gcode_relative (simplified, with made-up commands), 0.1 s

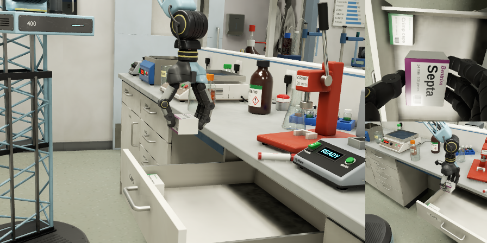R 857 33 1004, 0 0 -100, 52 86 0, 56, tips 0 -41 176, 30 38 178, 0 38 178, -30 39 178. Camera 1707 -970 1269, -64 74 -20, 75 66 5

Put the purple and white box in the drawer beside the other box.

G91 G1 X2.7 Y-14.0 Z-17.6 A-0.2 B-0.3 C-0.5 S41.3
